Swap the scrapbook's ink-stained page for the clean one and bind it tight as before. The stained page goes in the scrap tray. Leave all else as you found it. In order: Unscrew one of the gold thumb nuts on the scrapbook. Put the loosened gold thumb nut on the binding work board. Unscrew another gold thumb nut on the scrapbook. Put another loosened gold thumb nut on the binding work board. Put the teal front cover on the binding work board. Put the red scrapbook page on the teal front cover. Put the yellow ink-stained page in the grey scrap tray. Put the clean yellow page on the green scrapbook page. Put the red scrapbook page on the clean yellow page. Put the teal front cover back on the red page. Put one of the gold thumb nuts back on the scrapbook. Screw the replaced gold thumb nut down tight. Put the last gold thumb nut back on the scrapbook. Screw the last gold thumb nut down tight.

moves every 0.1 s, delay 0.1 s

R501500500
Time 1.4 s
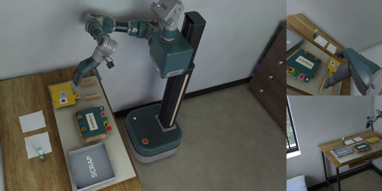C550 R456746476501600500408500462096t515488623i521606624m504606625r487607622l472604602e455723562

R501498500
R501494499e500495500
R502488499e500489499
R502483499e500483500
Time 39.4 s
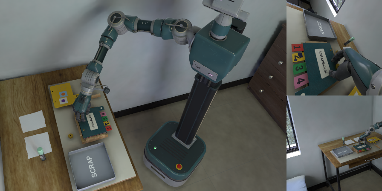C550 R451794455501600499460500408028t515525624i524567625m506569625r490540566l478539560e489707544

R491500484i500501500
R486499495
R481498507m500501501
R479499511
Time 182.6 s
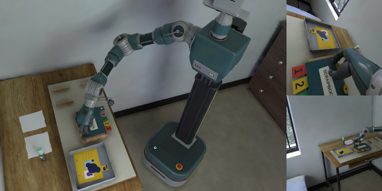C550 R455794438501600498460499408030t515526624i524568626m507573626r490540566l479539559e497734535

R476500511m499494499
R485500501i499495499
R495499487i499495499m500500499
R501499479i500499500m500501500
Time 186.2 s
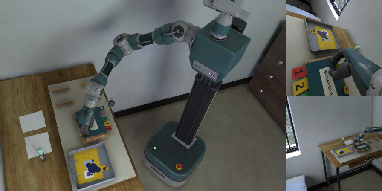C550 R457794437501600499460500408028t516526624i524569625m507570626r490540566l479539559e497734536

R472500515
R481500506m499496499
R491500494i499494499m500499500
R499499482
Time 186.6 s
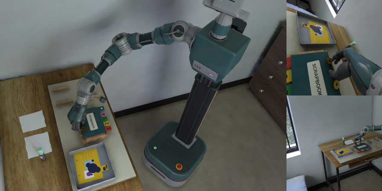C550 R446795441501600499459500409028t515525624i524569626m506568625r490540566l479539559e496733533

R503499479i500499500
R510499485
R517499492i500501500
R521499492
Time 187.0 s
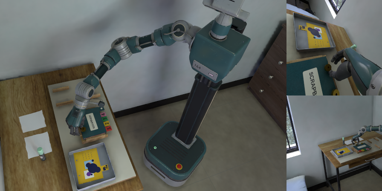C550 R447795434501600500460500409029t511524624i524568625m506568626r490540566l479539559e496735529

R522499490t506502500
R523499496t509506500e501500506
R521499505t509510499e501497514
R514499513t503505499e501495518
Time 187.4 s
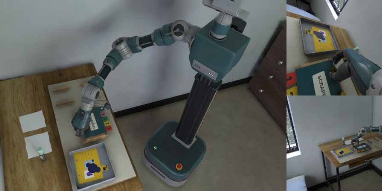C550 R455794432501600499460500408031t514522625i524568625m506568626r490540566l479539559e497735530

R507499515t499500500
R493499513
R480500511
R472500513t499499500
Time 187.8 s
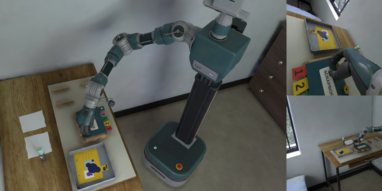C550 R456794438501600499460499408029t516526624i524568625m507571626r490540566l479539559e496733535

R472500515m499495498
R481499507
R490499494i499494499
R498500482
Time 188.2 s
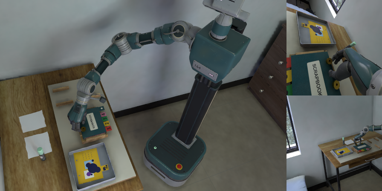C550 R446794441501600499460500409028t515525624i524569625m506568625r490540566l479539559e495732534

R503500479i500499500m500501500
R511499485
R517499492i500501500
R521499492
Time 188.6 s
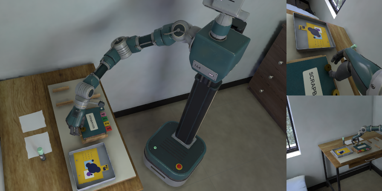C550 R447795434501600500460500409030t512524624i524568625m506568625r490540566l479539559e496734529

R522499490t506503500
R523499495t508506500
R521499505t508510499
R514499514t503505499
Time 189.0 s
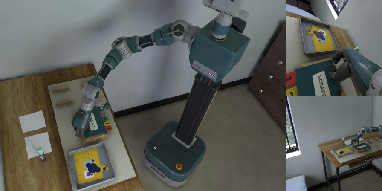C550 R456795432501600500460500408029t515524624i524569625m506569625r490540566l479539559e497735532

R506499516t500501500
R493499513t498498500
R480500511
R473500512
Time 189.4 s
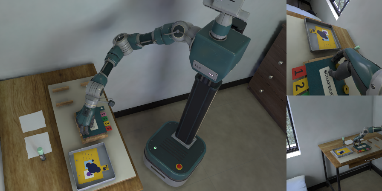C550 R456794438501600499460499408029t516526624i524569625m507572626r490540566l479539559e497733536

R472500515m499494499
R481499506i499497500
R489499496i499494499m500499500
R498499492
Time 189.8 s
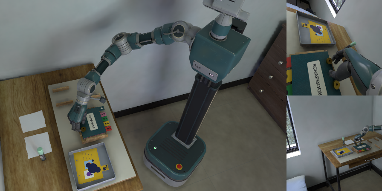C550 R446795441501600499460500409028t515525624i524569625m506568625r490540566l479539559e496733534

Ri500499500
R501499499i500501500
hold
R501499499
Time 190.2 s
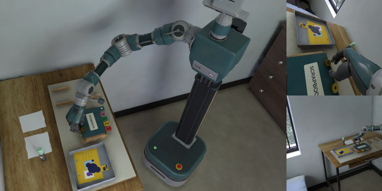C550 R445795439501600499460500409028t515525624i524568625m506568625r490540566l479539559e495733532

R502499491
R504499484
R511499485
R517499491
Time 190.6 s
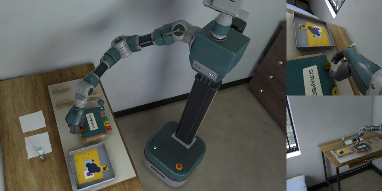C550 R446795436501600499460500409028t515525624i524569625m506568625r490540566l479539559e495734529

R521499492
R522499490t506503500
R523499496t509506500
R521499505t509510500
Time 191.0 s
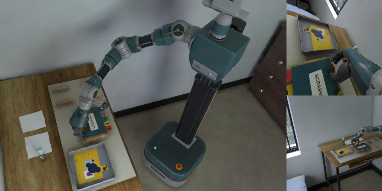C550 R452795433501600500460500409036t510518624i524569625m506568625r490540566l479539559e496735530

R514499513t503505500e500493518
R507499515t499501500
R493499513t498499500
R480500511
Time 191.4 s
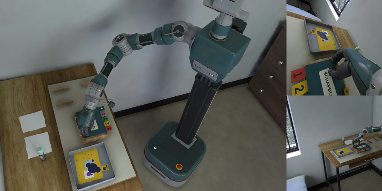C550 R458794436501600499460500409027t517527624i524569625m506568625r490540566l479539559e496733535

R472500513t499499500
R472500515
R481499507i499497500m499496499
R490499494i499494500m500499500
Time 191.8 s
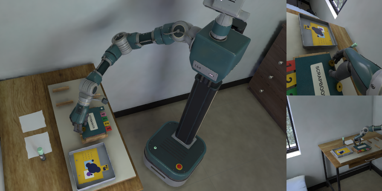C550 R447795441501600499460500408029t516526624i524571625m506569625r490540566l479539559e495731535

R499499482i500498500
R503499479m500501500
R511499485
R517499492i500501500
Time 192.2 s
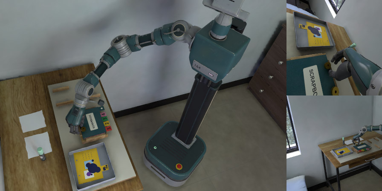C550 R446795435501600499460500408028t515525624i524568625m506568625r490540566l479539559e495733529

R521500492
R522500490t506502500
R523499496t509506500
R522499505t510510500
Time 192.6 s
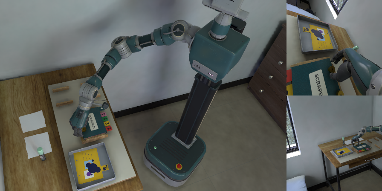C550 R453795433501600500460500409036t511518625i524569625m506569625r490540566l479539559e496735530

R515499513
R507499515t499501500
R492500514t498498500
R479500511
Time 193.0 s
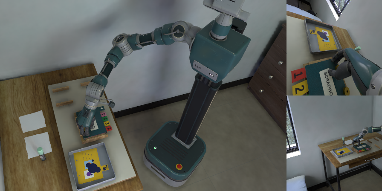C550 R458795436501600499460500409026t517527624i524569625m506569625r490540566l479539559e497733535

R472499513t499499500m500498500
R473500515m499494499
R481499506
R490499494i499494499m500499500
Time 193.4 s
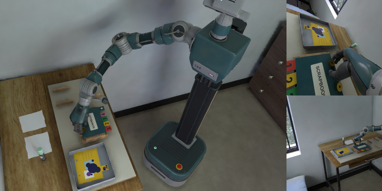C550 R447795441501600499460500408030t516525624i524572626m506568625r490540566l479539559e495732535

R498499483
R503499479i500499500
R511499484
R517499491
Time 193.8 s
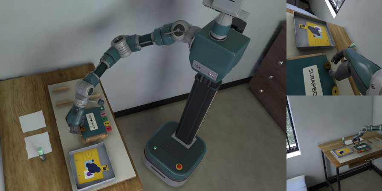C550 R446795435501600499460500408028t515525625i524568625m506568625r490540566l479539559e495734529

R520500493
R521500491t506502500
R521499497t510503500
R517499506t514507500
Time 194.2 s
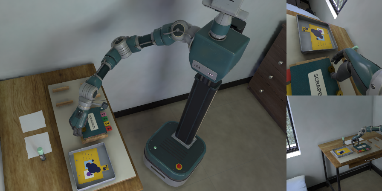C550 R452795434500600500459500409035t506519624i524568625m506568625r490540566l479539559e496735530

R502500512t510509499
R488501512t501502500
R489501507t497499500
Ri500501500
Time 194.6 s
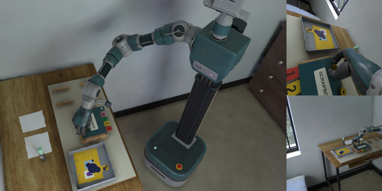C550 R453795436501600499460500408026t519527624i524568625m506568625r490540566l479539559e496734533

Rt497498500
Rt497498500
R501499500t498495500i499504500m500503500
R501493500t498488500i499510500m500509500
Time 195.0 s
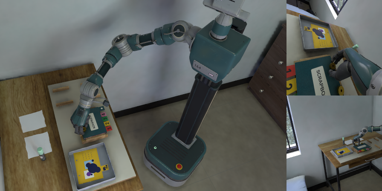C550 R451795437501600499460500409029t515525624i524569625m506568625r490540566l479539559e496733533

R502485500t499484500i499518500m500514500
R506475502t500483500i500517500m500517500e495487508
R510467505t501487500i501513500m500515500
R514460508m500509500
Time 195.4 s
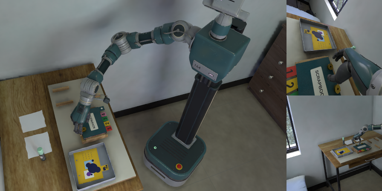C550 R452788438501600499460500409063t514508624i523587625m506585626r490540566l479539559e495731535

R518457510
R518459511
R516464510
R513472507
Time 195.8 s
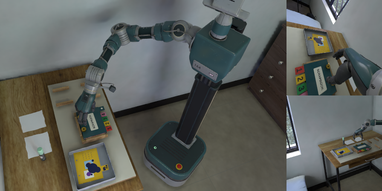C550 R460769442500600499460499408073t515503624i524591625m506591625r490540566l479539559e493721544

R510480505
R506488503
R503493501
hold
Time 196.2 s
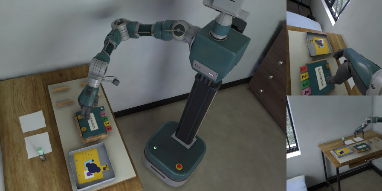C550 R462763444501600499460500408073t515503624i524591625m506591625r490540566l479539559e493718546

hold
hold
hold
hold
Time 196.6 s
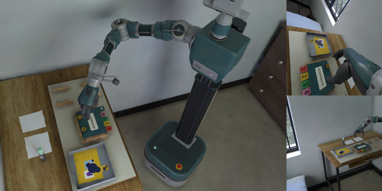C550 R462763444501600499460500408073t515503624i524591625m506591625r490540566l479539559e493718546

hold
hold
hold
hold
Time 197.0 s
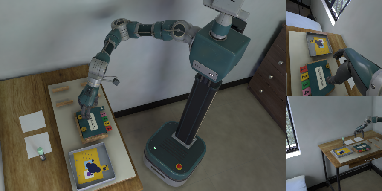C550 R462763444501600499460500408073t515503624i524591625m506591625r490540566l479539559e493718546

done
